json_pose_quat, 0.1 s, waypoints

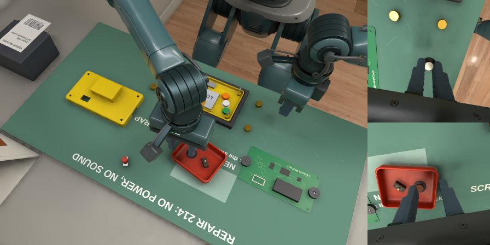R 536 18 58, 0 0 -100, 8 -100 0, 34. L 346 184 65, 0 -1 -100, -100 7 0, 13. Base. Camera 756 134 617, -43 -22 -88, -46 89 0
{"right": {"position": [0.536, 0.018, 0.058], "rotation": [0.000, 0.999, 0.041, 0.000], "gripper": 0.034}, "left": {"position": [0.346, 0.184, 0.065], "rotation": [0.001, 0.682, -0.732, 0.003], "gripper": 0.013}, "base": [0.000, 0.000, 0.000]}

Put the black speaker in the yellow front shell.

{"right": {"position": [0.592, -0.064, 0.064], "rotation": [0.000, 0.925, -0.381, -0.001]}, "left": {"position": [0.344, 0.059, 0.076], "rotation": [0.003, 0.415, -0.910, 0.000], "gripper": 0.000}}
